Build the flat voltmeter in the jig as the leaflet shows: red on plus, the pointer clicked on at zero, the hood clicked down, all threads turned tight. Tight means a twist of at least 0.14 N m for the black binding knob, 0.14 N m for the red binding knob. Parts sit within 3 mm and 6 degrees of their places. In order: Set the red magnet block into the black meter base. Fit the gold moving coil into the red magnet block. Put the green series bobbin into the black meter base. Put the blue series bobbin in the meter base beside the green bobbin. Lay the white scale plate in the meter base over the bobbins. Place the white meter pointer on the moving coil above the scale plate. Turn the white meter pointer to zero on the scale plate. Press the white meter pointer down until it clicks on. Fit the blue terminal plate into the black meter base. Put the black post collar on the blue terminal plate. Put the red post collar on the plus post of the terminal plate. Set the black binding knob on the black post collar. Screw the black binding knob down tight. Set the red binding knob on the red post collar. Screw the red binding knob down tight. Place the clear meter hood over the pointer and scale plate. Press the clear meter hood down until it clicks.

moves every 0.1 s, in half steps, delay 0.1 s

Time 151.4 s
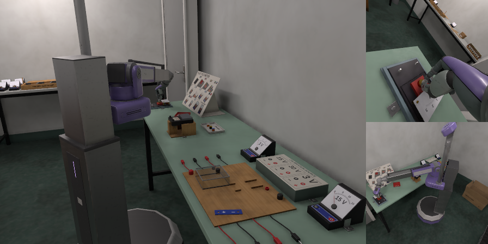C517 R454633832500600500435500576000t515541621i516564622m506533575r492529568l483531560e468578789

hold
R499496498
R499494498
R499492498
R501490497
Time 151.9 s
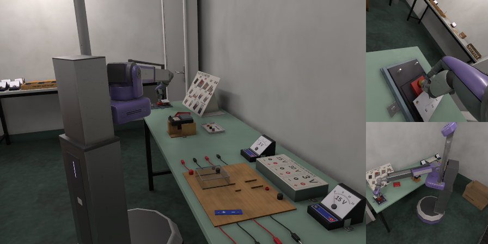C517 R454632832500600500435500576000t515541621i516564622m506533575r492529568l483531560e468577789

hold
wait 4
R499498498
R499502498
R499504498501500502500
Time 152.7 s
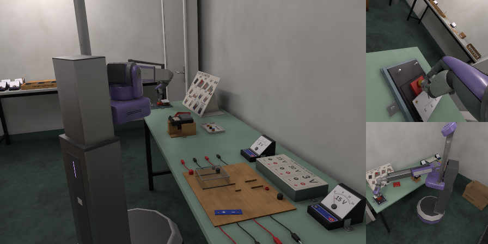C517 R454632832500600500435500576000t515541621i516564622m506533575r492529568l483531560e468577789

R499504498
R499502498
R499504498
R501504497
